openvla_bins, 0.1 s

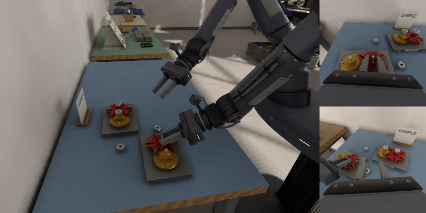R -2 -52 696, -65 75 -13, -62 -43 65, 36. L 12 102 606, -88 43 21, -6 -53 84, 22. Camera 465, 2 -85 -53

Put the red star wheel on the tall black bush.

128 135 128 131 120 120 90 128 128 128 128 128 128 87
